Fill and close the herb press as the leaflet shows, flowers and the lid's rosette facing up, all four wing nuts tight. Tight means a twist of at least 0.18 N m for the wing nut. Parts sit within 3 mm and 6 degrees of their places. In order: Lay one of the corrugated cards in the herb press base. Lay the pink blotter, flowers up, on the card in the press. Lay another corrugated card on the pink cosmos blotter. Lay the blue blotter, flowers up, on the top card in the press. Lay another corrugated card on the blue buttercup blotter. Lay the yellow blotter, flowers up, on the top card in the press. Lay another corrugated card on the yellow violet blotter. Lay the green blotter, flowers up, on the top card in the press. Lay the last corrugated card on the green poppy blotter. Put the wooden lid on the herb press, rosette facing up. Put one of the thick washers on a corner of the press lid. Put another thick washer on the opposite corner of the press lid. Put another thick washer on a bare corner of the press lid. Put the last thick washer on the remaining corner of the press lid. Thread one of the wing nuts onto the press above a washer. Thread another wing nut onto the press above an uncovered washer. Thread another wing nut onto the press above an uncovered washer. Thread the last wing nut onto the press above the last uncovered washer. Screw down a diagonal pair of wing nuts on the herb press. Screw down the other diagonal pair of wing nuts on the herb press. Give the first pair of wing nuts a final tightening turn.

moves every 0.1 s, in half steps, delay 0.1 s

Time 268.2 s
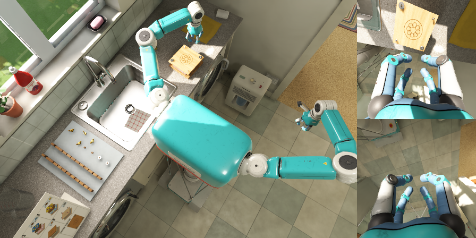C569 R654801361499600500600501493026t500480623i520500623m500520623r480500623e650727291 L511789488500600500458500591031t500522623i522500623m500478623r478500623e450747453

L493494495 B457501546
B450501556
L498498498 B443501567
R498496496 B439501575
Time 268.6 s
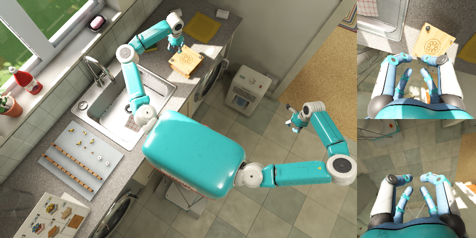C569 R643801359500600500600501502026t500480623i520500623m500520623r480500623e645726289 L488789471500600500449500586031t500522623i522500623m500478623r478500623e429747429

R498496496 B435501584
L498496496 B433501592
R500500504 B430501598
L498496498 B432502597
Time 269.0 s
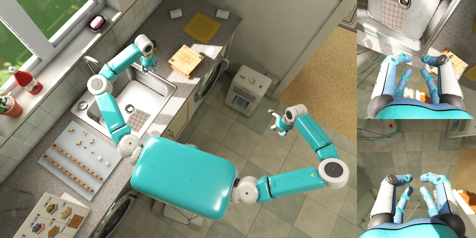C569 R620801354500600500598500521026t500480623i520500623m500520623r480500623e637726286 L446789434500600501434500575031t500522623i522500623m500478623r478500623e400747387

B434503596
B437503594
B441504592
B446504588
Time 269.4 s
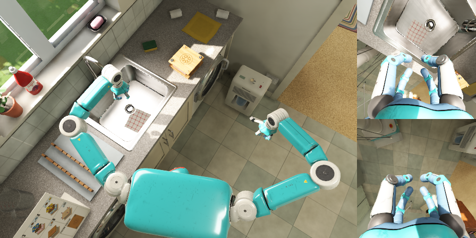C569 R600801348500600500592500540026t500480623i520500623m500520623r480500623e629726285 L414789392500600501420500561031t500522623i522500623m500478623r478500623e378747338

B453505581
B459506574
R502498501 B467506566
L503500504 B476507557
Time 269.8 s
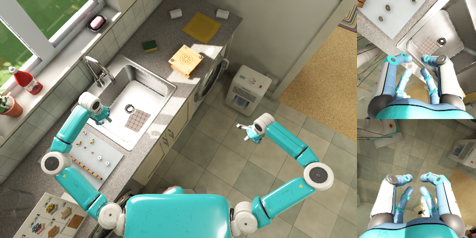C569 R585801342500600500585500552026t500480623i520500623m500520623r480500623e623726284 L395788360500600501413500549031t500522623i522500623m500478623r478500623e367747298

B485508547
R500500504
R501500503 L500500504
hold
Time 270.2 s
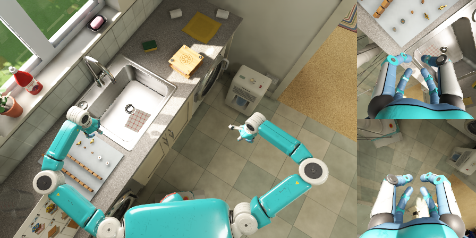C569 R577801345500600500580500560026t500480623i520500623m500520623r480500623e619726288 L385789346500600501409500541031t500522623i522500623m500478623r478500623e362747279

R507498497 L506496502
hold
hold
hold
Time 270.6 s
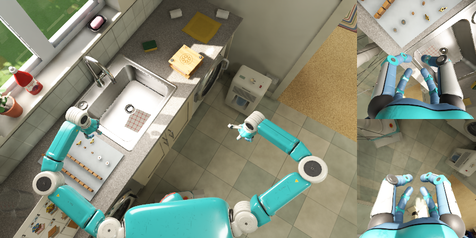C569 R577801345500600500580500560026t500480623i520500623m500520623r480500623e619727290 L385788345500600501409500540031t500522623i522500623m500478623r478500623e362747277

hold
hold
hold
L497512491 B500500500
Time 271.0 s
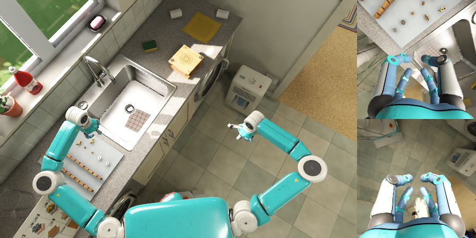C569 R577801345500600500580500560026t500480623i520500623m500520623r480500623e619727290 L385789346500600500409500540031t500522623i522500623m500478623r478500623e362747278

L492534483
L486558470
L480574461
L479588455
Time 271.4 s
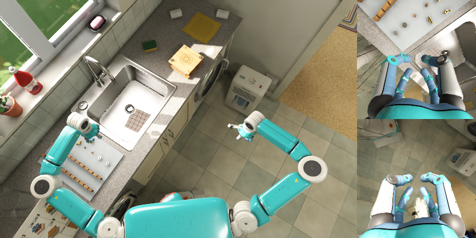C569 R577801345500600500580500560026t500480623i520500623m500520623r480500623e619727290 L383798341500600500409500540031t500522623i522500623m500478623r478500623e359749274

L478594453
L477596451
L477598451500498500500
L479592455
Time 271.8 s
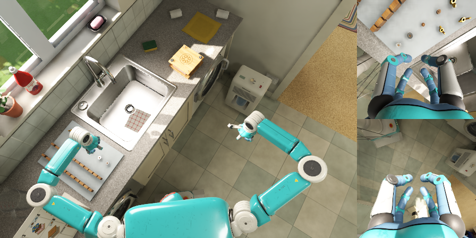C569 R577801345500600500580500560026t500480623i520500623m500520623r480500623e619727290 L378819331500600500408500540031t500522623i522500623m500478623r478500623e353756265

L481584459
L486564467
L491540477
L493518488
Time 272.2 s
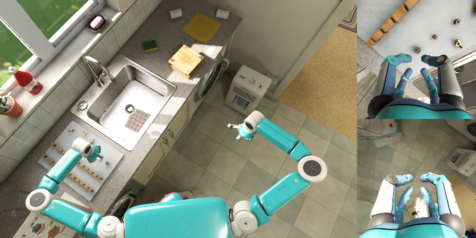C569 R577801345500600500580500560026t500480623i520500623m500520623r480500623e619727290 L375836323500600500408500540031t500522623i522500623m500478623r478500623e350761258

hold
hold
hold
hold
